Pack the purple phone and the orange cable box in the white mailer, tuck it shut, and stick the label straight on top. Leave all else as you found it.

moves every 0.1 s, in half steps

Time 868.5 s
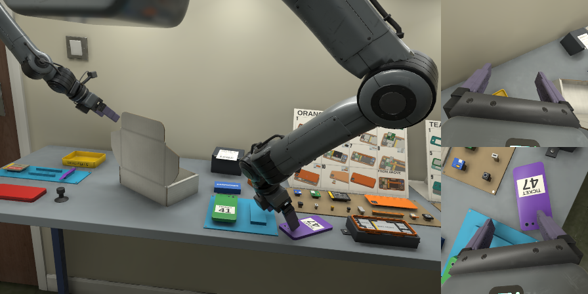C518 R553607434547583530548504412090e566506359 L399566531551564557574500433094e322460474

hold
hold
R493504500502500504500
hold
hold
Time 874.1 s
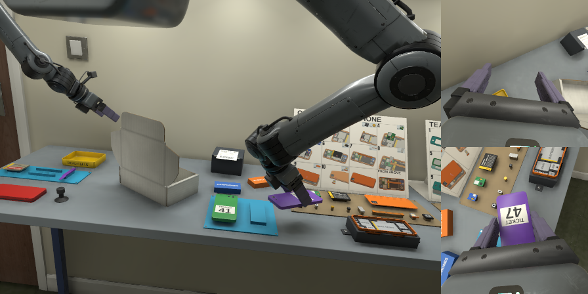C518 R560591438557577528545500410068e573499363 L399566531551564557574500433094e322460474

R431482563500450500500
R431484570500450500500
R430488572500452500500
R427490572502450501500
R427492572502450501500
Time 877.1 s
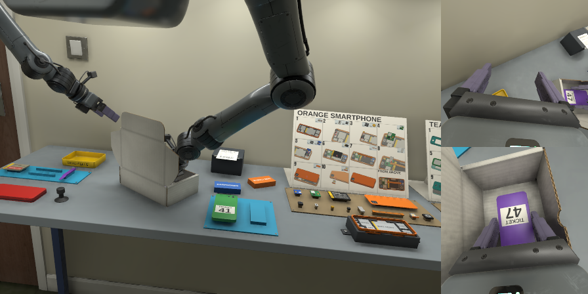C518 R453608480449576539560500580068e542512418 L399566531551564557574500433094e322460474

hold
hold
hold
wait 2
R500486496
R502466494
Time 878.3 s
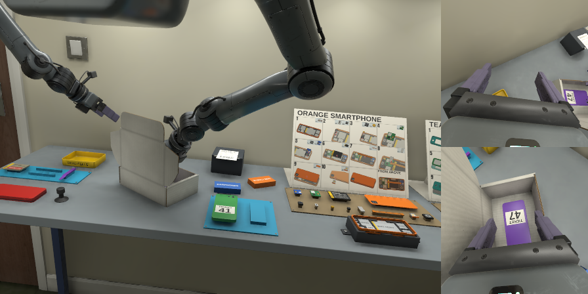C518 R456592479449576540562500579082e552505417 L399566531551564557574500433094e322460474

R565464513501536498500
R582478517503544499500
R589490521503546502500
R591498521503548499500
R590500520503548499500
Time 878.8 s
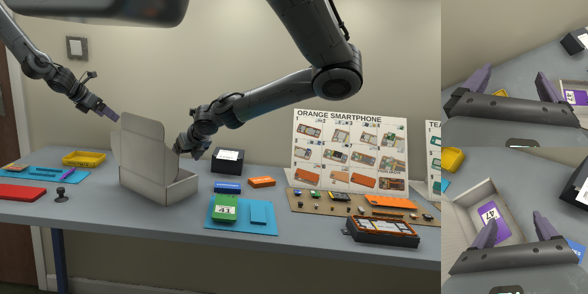C518 R478586483470576558588498548076e562504406 L399566531551564557574500433094e322460474

R587502516503548499500
R587502516503548499500
R584502514503548499500
R582504513503548499500
R578506512503548499500
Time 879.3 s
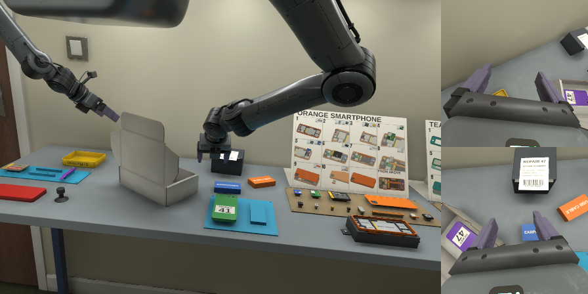C518 R502586487499574567600498503076e564505397 L399566531551564557574500433094e322460474

R574506510503546499500
R571506508503546499500
R569506507504548498500
R564506508503548499500
R558510509503548499500
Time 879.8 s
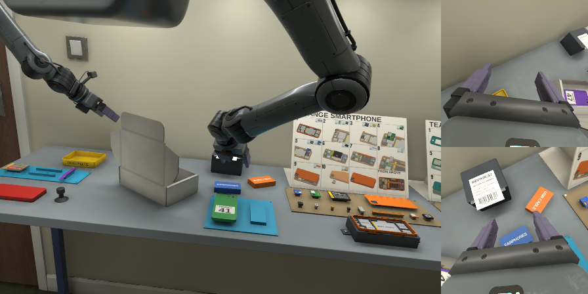C518 R522588490530573562591498459076e561509396 L399566531551564557574500433094e322460474

R553512510501548498500
R547514511501548498500
R544514516503548499500
R541516517503546499500
R536514514503544499500
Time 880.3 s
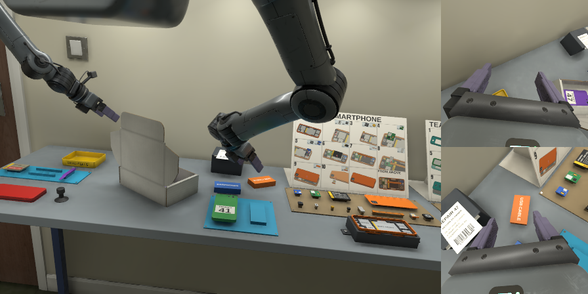C518 R535592493553572546566499425076e550515402 L399566531551564557574500433094e322460474

R530512512503540499500
R521508509501530498500
R509504504500520500500
R504502500500510500500
R503502499
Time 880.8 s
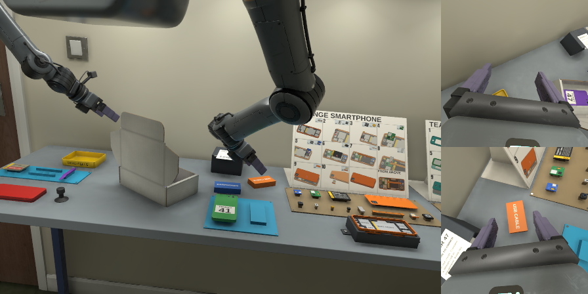C518 R541594495564571529541500409076e542518407 L399566531551564557574500433094e322460474

hold
hold
R507512504
R516526508
R521536509
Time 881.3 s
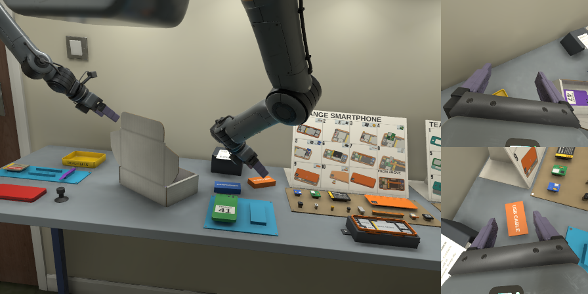C518 R543597496564571529541500409076e541519408 L399566531551564557574500433094e322460474

R524540511
R522538510
R519530507
R513524506
R511520505
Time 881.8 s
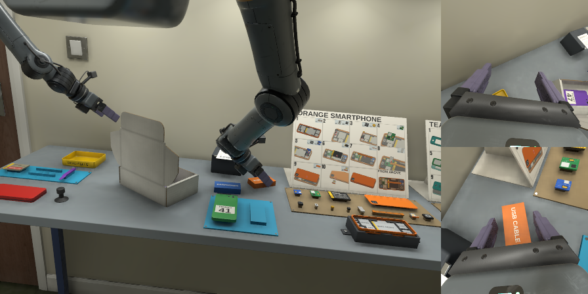C518 R548607499564571529541500409076e535520410 L399566531551564557574500433094e322460474

R506512502
hold
R500500500
R500500500500500500497
hold
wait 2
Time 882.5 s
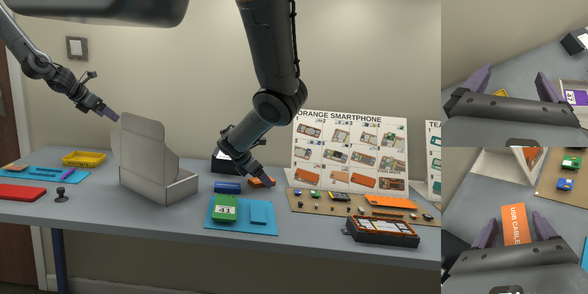C518 R549608499564571529542500409073e534520411 L399566531551564557574500433094e322460474

R500500500500500500497
hold
R500500500500500500497
hold
R500500500500500500497
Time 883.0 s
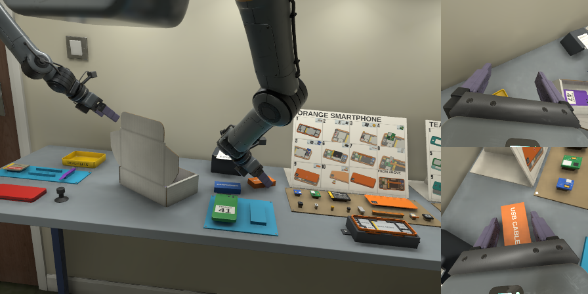C518 R549608499564571529542500409067e534520411 L399566531551564557574500433094e322460474

hold
R500500500500500500497
hold
R500500500500500500497
hold
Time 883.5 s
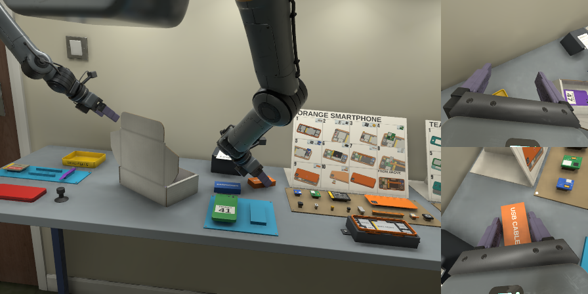C518 R549608499564571529542500409058e534520411 L399566531551564557574500433094e322460474

R500500500500500500497
hold
R500500500500500500497
hold
R500500500500500500497
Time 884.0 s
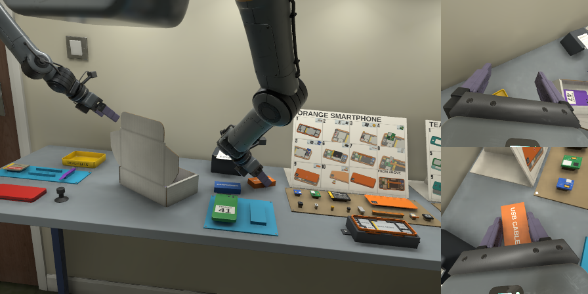C518 R549608499564571529542500409052e534520411 L399566531551564557574500433094e322460474

hold
R500500500500500500497
hold
R500496500
R500486500
R502472501
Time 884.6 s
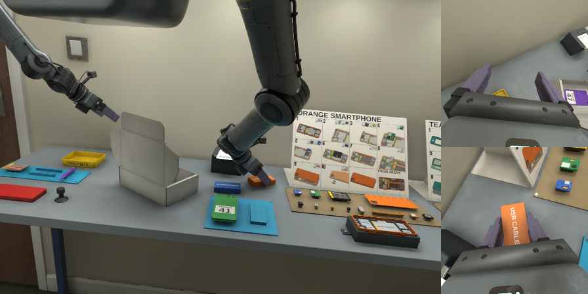C518 R549606499564571529542500409049e535520410 L399566531551564557574500433094e322460474

R502454501
R502442501
R502446501
R500460500
R498480499
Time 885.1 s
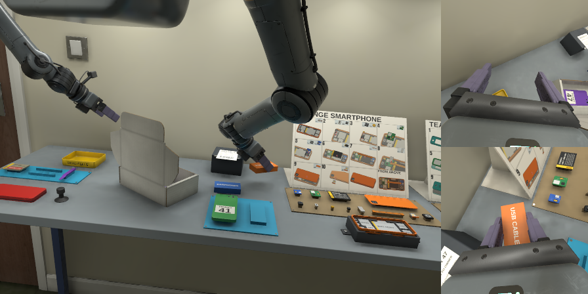C518 R549593499564571529542500409049e544517407 L399566531551564557574500433094e322460474

hold
R500500500
hold
R500498500500498500500
R491496499500492500500
R479490499500482500500
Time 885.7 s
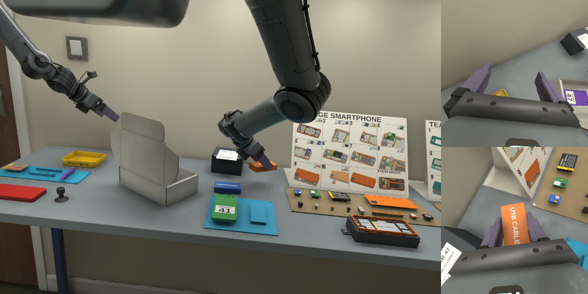C518 R548593499563571531544500410049e545517406 L399566531551564557574500433094e322460474

R462482497500470500500
R447476494500460500500
R436472492500454500500
R432472492500452500500e537480479
R432474492500452500500e531482482
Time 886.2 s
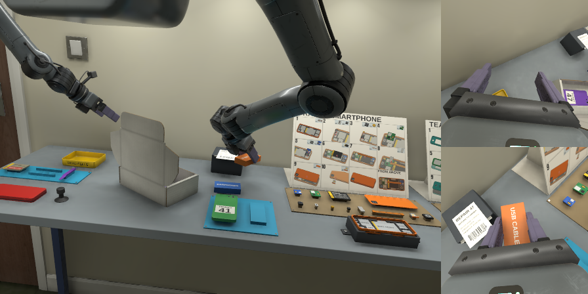C518 R531585497545571555577500437049e555512401 L399566531551564557574500433094e322460474

R429478492500452500500
R429486492500452500500
R429494492500452500500
R427502491500452500500
R424506489500452500500
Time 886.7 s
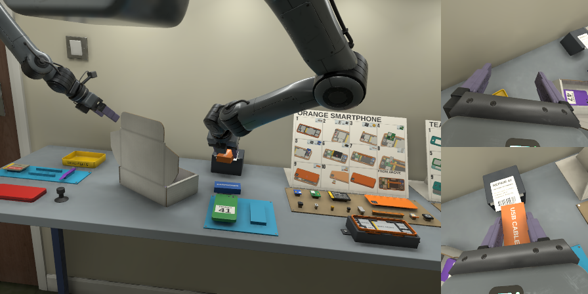C518 R511583494516571569598499478049e561507400 L399566531551564557574500433094e322460474

R419506486499450502500
R418506483499450502500
R416504482500452500500
R413502480500452500500
R411502479499452502500
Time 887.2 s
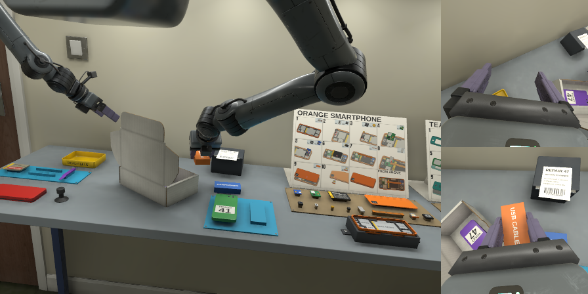C518 R489584490486571569598499521049e562505403 L399566531551564557574500433094e323460474

R413500477499452502500
R412500474500452500500
R411500476502452501500
R414502475499452502500
R416506475500452500500
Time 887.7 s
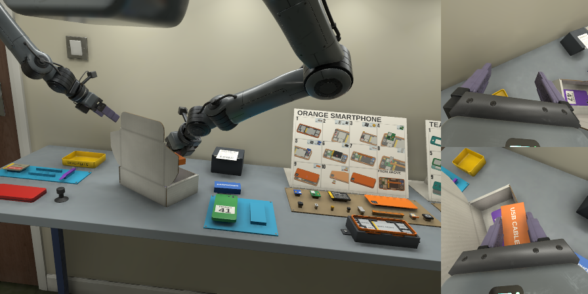C518 R465585483456571555578500563049e558504411 L399566531551564557574500433094e323460474

R431522477500458500500
R451542483500468500500
R475554491500482500500
R492558497
R501548498
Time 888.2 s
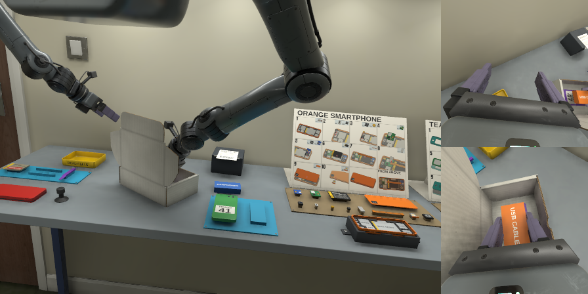C518 R453596479444571543560499580049e549507417 L399566531551564557574500433094e323460474

R501530498
R502522501
R500522500
R500522500
R500518500500500500517
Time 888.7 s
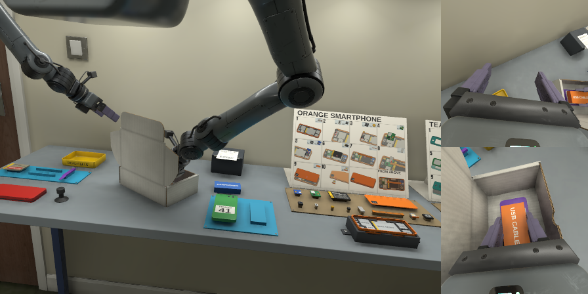C518 R453604479444571543560499580049e545511416 L399566531551564557574500433094e322460474

R502510501
hold
R500500500
hold
hold
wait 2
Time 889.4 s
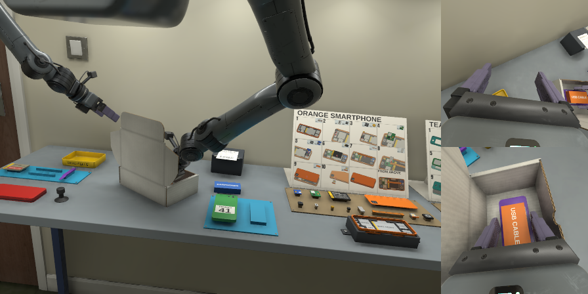C518 R453605479444571543560500580066e545511416 L399566531551564557574500433094e322460474

R503484499 L504498493500508500460
R505464496 L510496485501516498460
R508450495 L515492474501526498460
R509442497 L520490461499536497500
R513438494 L525488454499542497460
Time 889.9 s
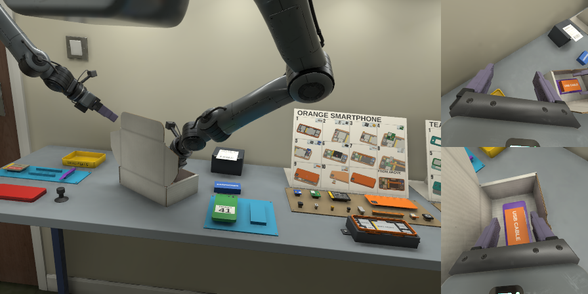C518 R455595478444571543560499580066e551506416 L402564525562563546560499420077e321458472

R522438492 L527486451499546497463
R549448486501500503500 L527486446499546497500
R575456479502500504497 L526486445499544497500
R589466469502500504500 L529486445500544496500
R587476461504500505500 L526486445500546496500
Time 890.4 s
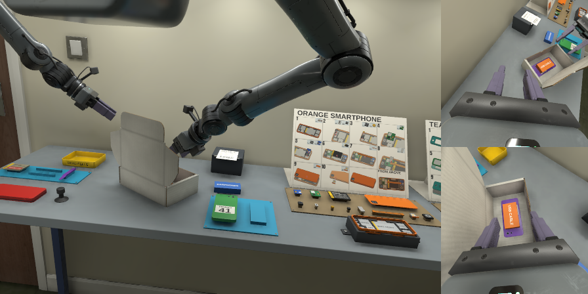C518 R471581473443569544561500580066e567496407 L410560510578561515521498402040e320456471

R580480449504500505500 L524486444499546497500
R572482437502500504497 L524486444499546497500
R562486426502500504500 L524486444499546497500
R549486417504500505497e535466420 L521488445501546498500
R528488409504500505500 L520486446501544498500
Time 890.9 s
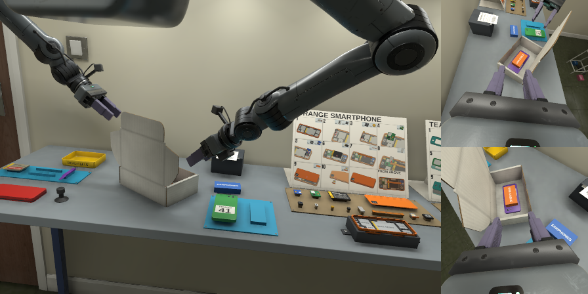C518 R488576457440566546561500579057e580486385 L416557496579559484481499402040e322457474

R513490406502500504497 L519486448499544497500
R491492404502500504500 L517488451499544497500
R471494408504500505497 L514490459499540497500
R449496420504500505500 L510492470499528497500
R433494438504500505497 L504496483500518500500
